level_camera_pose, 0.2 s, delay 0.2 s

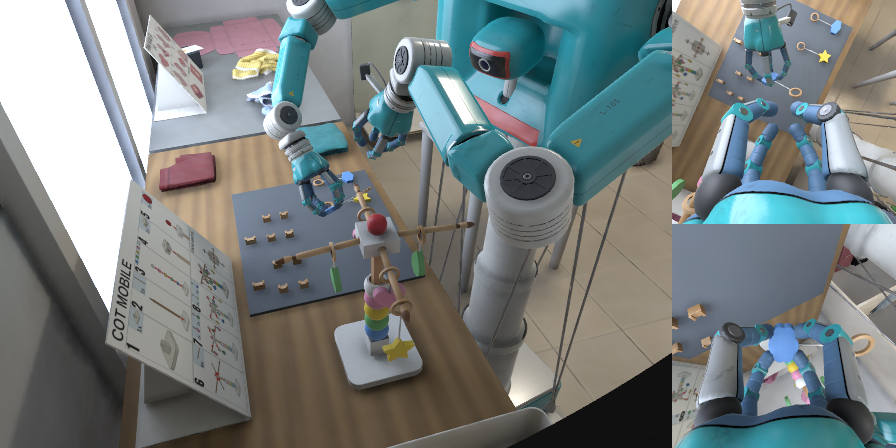R -47 634 864, 45 75 -48, 54 -66 -53, 33, tips 0 -23 122, 23 0 122, 0 23 122, -25 0 122. L 44 454 812, -33 86 39, 16 -36 92, 24, tips 0 19 123, 18 0 123, 0 -19 123, -18 0 123. Base. Camera 771, -4 62 78, 100 6 0
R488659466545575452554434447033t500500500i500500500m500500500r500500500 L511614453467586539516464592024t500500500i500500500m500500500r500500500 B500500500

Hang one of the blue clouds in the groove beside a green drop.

R493653471553561441506428431018t500507498i489500496m500489496r512500496 L511614454467585540516463592024
